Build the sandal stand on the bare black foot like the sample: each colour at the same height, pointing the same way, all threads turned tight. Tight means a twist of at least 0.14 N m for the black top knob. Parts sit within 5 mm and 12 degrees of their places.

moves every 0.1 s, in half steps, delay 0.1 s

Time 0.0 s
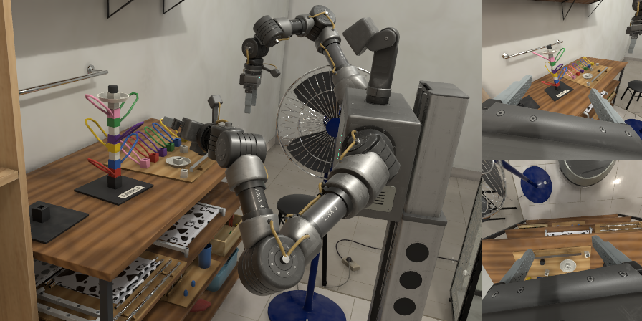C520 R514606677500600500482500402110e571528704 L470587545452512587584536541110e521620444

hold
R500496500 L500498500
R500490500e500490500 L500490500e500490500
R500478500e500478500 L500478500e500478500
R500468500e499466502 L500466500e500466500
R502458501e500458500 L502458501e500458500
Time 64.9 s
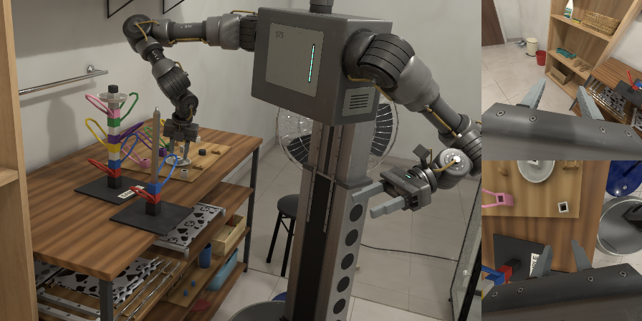C520 R454645645492597521600509496037e419545659 L570603479411533468466500594060e663591553

R500498496503498499500
R499498494
R499502502
hold
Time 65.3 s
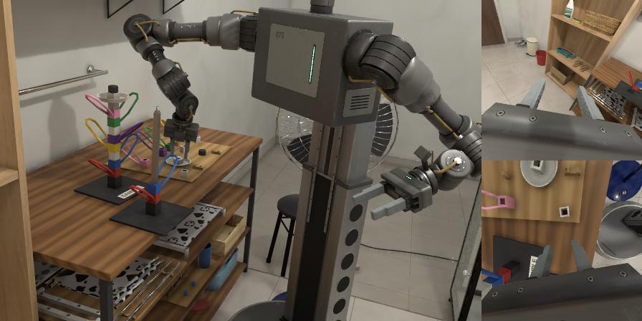C520 R455645645492597522600508497037e419545661 L570604478411533468466500594060e663591553

hold
hold
hold
L477520509501506498490
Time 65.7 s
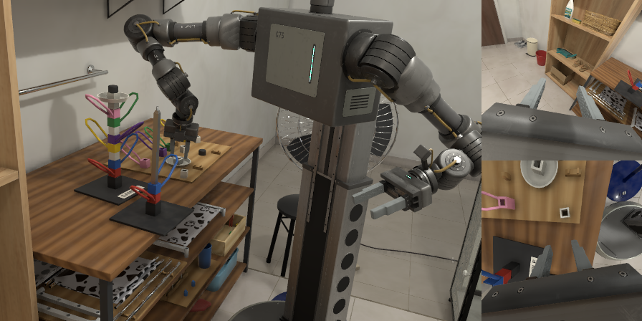C520 R455645646492597522600508497037e419545661 L570603479411533468466500594060e663591553

L453538522500512496500
L429556533502518494500
L419566538503520492500
L411568543503522492500
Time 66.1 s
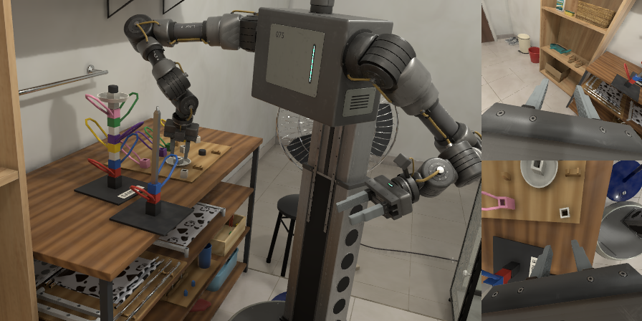C520 R455645646492597522600508497037e419545661 L560612483410536476475500597050e659597550

L411564547502522489500
L409560553502522485500
L410554556502520482500
L409546561501520479500
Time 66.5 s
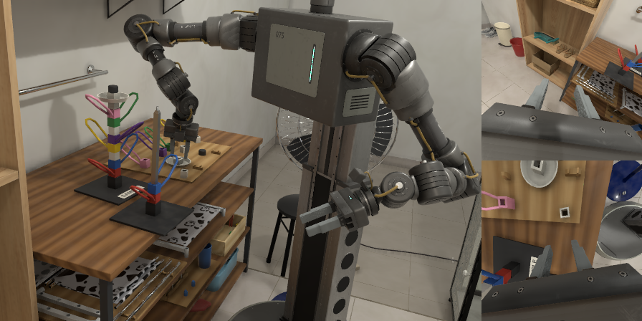C520 R455645646492597522600509497037e419545661 L541625493410543491490500599050e647609542

L410538566503518476500
L411530569502516475500
L413524573502514475500e408536413
L416520577500512474500e404524394
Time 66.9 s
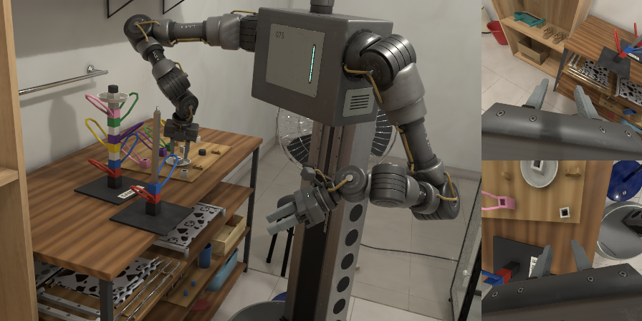C520 R455645646492597522600509497037e419545661 L522632507418557502502499600050e631619530

L420518577499510476500e395506371
L422514578498508477500e374496363
L426516579497508479500e348484370
L428516580496506483500e326470389
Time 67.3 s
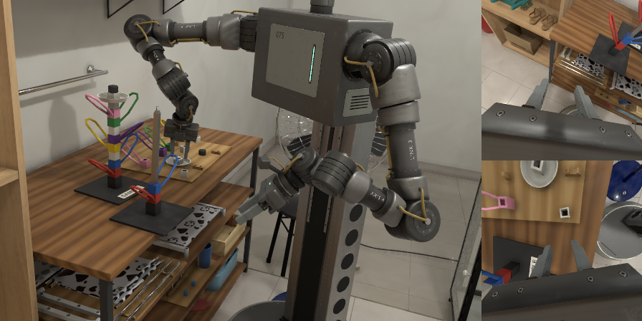C520 R455645646492597522600509497037e419545661 L505636523429570506508500600050e609622507

L428516582496506488500e306454407
L430518584495506490500e304448439
L427520584495506492500e325452481
L427524589496508495500e388478519
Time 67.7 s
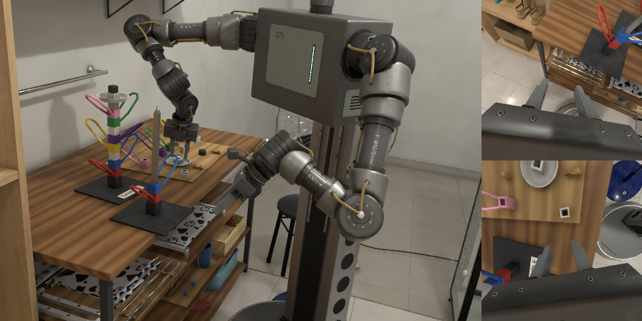C520 R454645646492597522600508497037e419545661 L490639540435575505512503599050e572615489

L427528591498510499500e442498532
L436528582502510501500e459490512
L444524569502510504500
L447524561503510507500
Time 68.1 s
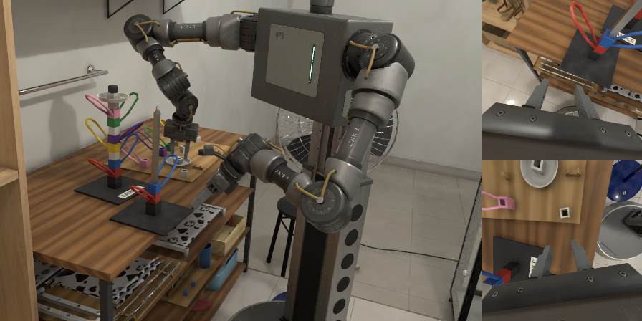C520 R455645646492597522600509497037e419545661 L476645557436576508517505598050e554612493

L440530568505512510500
L429538578508514517500
L426540579512518522500
L432538573514522526500
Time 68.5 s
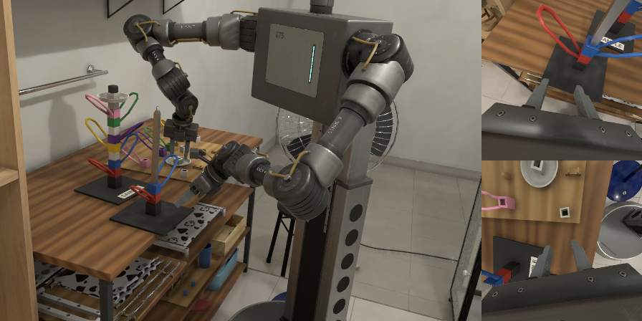C520 R454645646492597522600508497037e419545661 L463652571431571515525504597050e539603493

L447528557514520523500
L465520537511516519500
L483510520
L495502511504504505500
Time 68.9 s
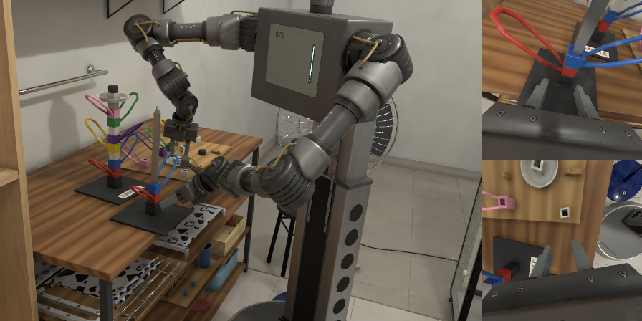C520 R454645646492597522600508497037e419545661 L453658580424559529536501593050e532601500

hold
hold
hold
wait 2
L502502501
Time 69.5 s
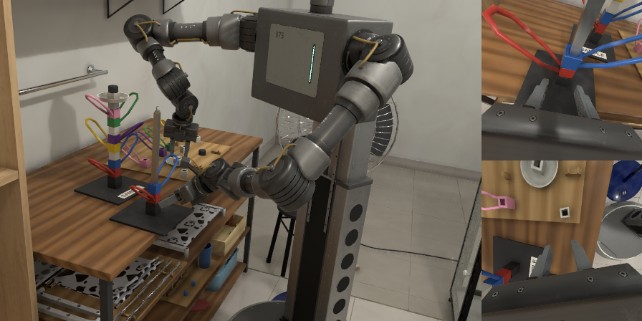C520 R454645646492597522600508497037e419545661 L453658581424558530537500593050e532602501

hold
hold
hold
L484512511
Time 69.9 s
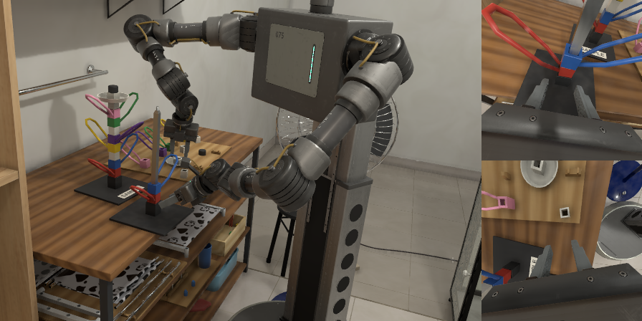C520 R455645646492597522600508497037e419545661 L453658581424558530537500593050e532602501

L465526521
L452536526
L451536525
L459530519
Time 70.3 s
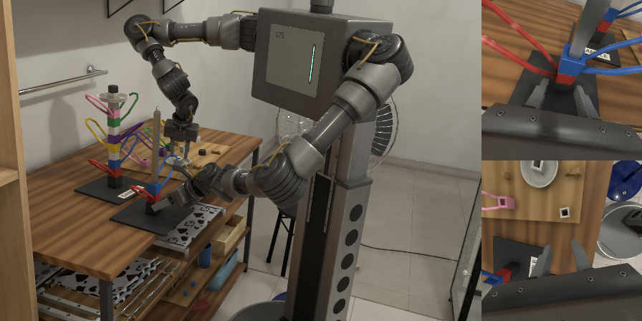C520 R454645646492597522600508497037e419545661 L445663585424557530537500593050e529603507

L474522512
L485510505
hold
hold
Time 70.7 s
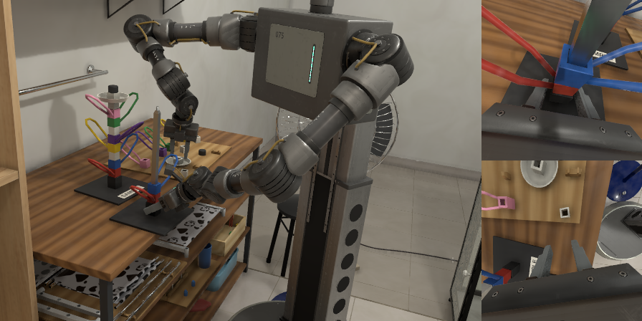C520 R455645646492597522600508497037e419545661 L440667588424558530537500593050e526604515

hold
L501500498500500500460
L501500498500500500460
L500500500500500500460
L500500500500500500460
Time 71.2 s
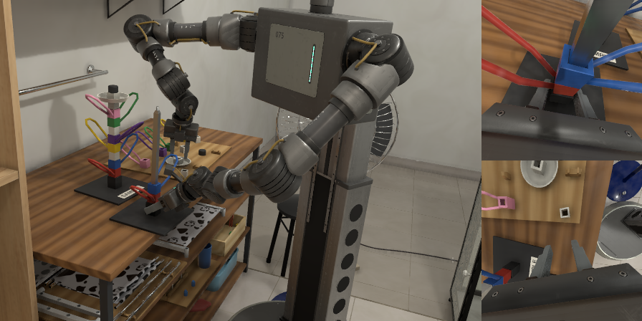C520 R455645646492597522600508497037e419545661 L440667587424558530537500593036e526604515

L502500501500500500490
L502500501500498500490
L502500501500498500490
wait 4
L493496486499500502500
L485492467
L474492443
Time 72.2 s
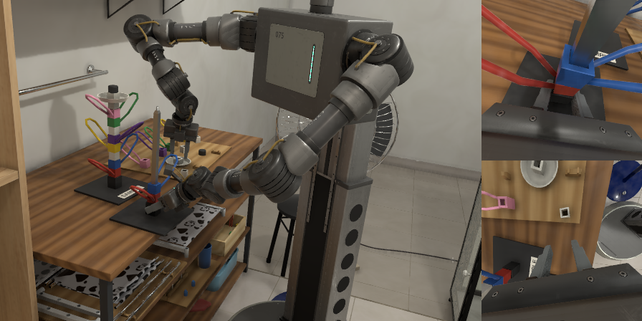C520 R455645646492597522600508497037e419545661 L440667587424558531538500593034e526604515

L466492426499500502500
L464492422
L465492425
L463492429499498502500
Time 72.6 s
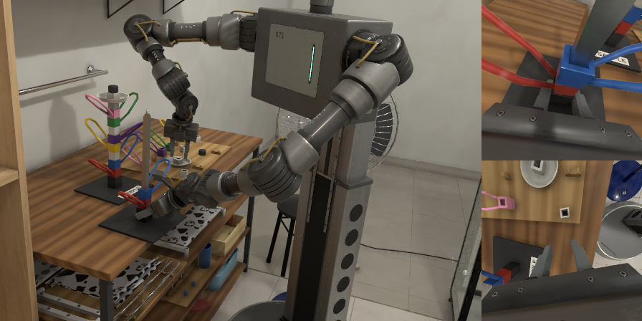C520 R454645646492597522600508497037e419545661 L435667575425558532539500592034e526601509

L459490431
L448490429499502502500
L438490430
L428490435501506503500
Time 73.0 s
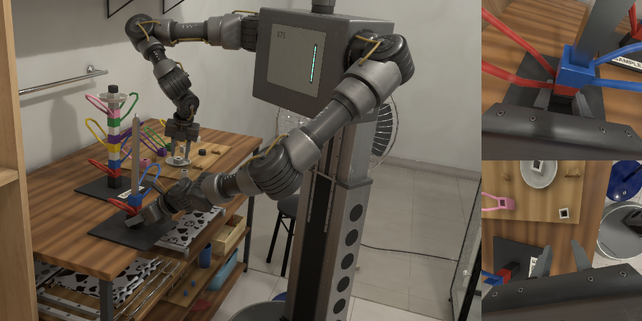C520 R455645646492597522600509497037e419545661 L430667563425558531538500593034e525598505

L421490438501510503500
L404490424501504503490
L400492429501502503490
L494510501501502498490
